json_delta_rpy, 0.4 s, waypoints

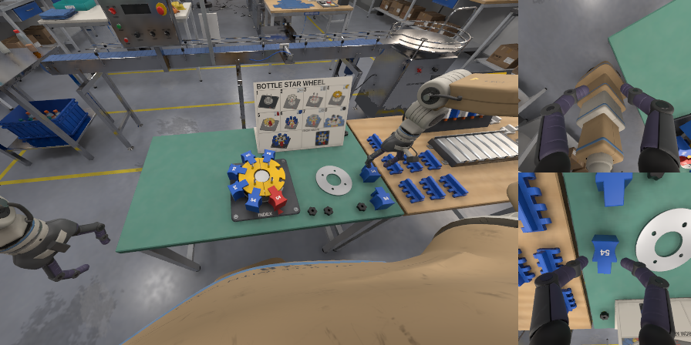R 343 -587 91, 0 0 -100, 26 97 0, 49, tips 0 -33 146, 0 32 146. L 289 345 153, 0 0 -100, 83 -56 0, 47, tips 0 32 146, 0 -32 146. Base. Head -17 54. Camera 86 -23 621, 55 -17 -81, -30 -95 0

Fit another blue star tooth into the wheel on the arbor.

{"right": {"position": {"x": 0.3, "y": 0.2, "z": -31.3}, "thumb": {"thumb_x": 0.0, "thumb_y": 0.1, "thumb_z": 0.1}, "index": {"index_x": 0.0, "index_y": 0.5, "index_z": 0.1}}, "left": {"position": {"x": 0.0, "y": -0.2, "z": 0.1}, "thumb": {"thumb_x": 0.0, "thumb_y": -0.1, "thumb_z": 0.0}}, "head": {"pan": 0.1, "tilt": 0.0}}
